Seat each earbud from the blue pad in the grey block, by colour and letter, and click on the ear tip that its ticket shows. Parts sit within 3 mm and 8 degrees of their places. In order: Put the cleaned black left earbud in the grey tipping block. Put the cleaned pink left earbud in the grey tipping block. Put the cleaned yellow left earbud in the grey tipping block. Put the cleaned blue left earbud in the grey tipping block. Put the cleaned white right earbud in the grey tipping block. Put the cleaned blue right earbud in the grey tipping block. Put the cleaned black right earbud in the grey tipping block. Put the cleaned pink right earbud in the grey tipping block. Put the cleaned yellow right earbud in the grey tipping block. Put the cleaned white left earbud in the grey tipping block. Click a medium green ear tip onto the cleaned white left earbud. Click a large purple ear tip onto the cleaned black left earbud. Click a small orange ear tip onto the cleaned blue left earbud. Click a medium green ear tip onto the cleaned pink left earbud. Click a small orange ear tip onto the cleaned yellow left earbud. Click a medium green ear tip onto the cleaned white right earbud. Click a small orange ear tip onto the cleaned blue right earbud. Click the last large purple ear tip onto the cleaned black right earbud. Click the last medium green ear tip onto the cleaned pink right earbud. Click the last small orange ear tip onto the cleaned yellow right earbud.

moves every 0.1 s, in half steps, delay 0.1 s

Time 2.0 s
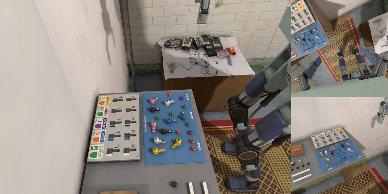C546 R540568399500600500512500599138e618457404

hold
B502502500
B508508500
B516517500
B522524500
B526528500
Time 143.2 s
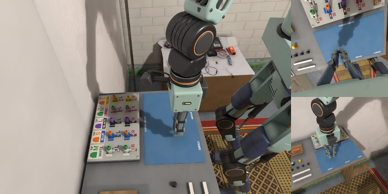C546 R518617331500600500497500600008e563477359

R414488586
R413490584
R411492584
R415492581
R435494564
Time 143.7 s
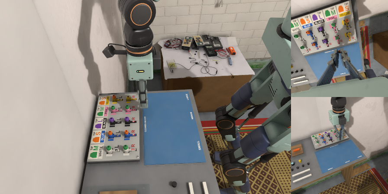C546 R493614354500600500497500600008e553482373

R456496543
R477502522
R493508505
R500508498
R502504498
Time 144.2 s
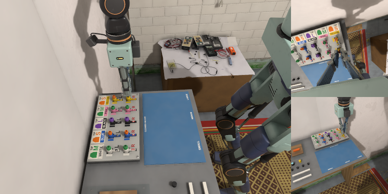C546 R482614365500600500497500600009e548487378

hold
R500500500
hold
hold
R502506500500500500496
R502510502
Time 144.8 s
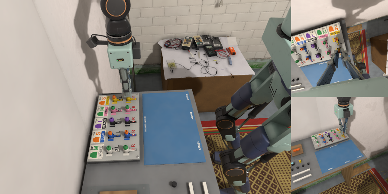C546 R482615364500600500497500600010e547487378

R502510502
R500508500
R500510500
R500512500
R500516500
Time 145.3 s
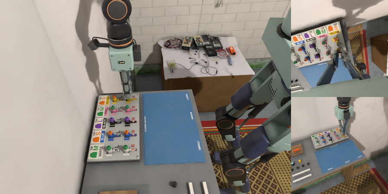C546 R482617364500600500497500600010e547488378

R500520500
R500518500
hold
hold
R502508500
R502502500500500498510
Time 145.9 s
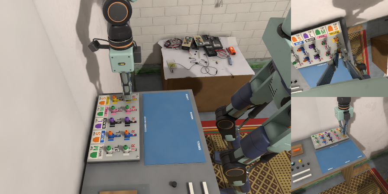C546 R482618364499600500497500600010e546488378

R502502500500500498509
hold
hold
R498494500
R498474500
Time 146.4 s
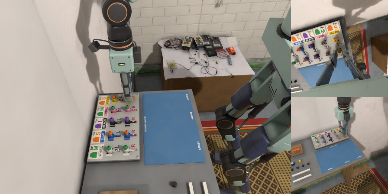C546 R483618364500600500497500600019e546488378

R501450496500500500540
R509428478500500500540
R516418457500500500540
R526420431500500500540
R531428412500500500540
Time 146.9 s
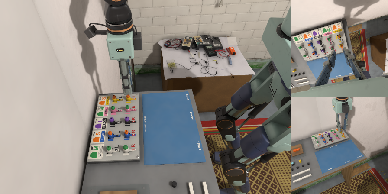C546 R484603360500600500497500600037e553481377

R533442408500500500540
R531458412500500498540
R525476436500500498540
R514486459500500500540
R506494483500500500531
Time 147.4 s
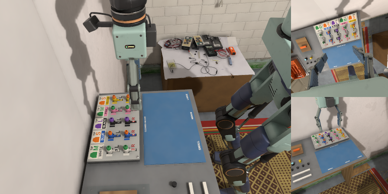C546 R493589338500600500497500600107e562474369

hold
hold
hold
hold
hold
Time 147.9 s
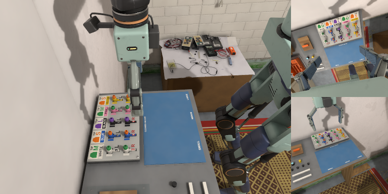C546 R494588335500600500497500600138e563474368

hold
hold
hold
hold
hold
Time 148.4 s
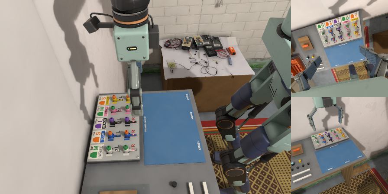C546 R494588335500600500497500600138e563474368

hold
hold
hold
hold
hold
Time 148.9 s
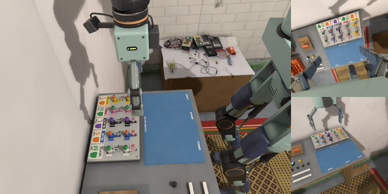C546 R494588335500600500497500600138e563474368

done
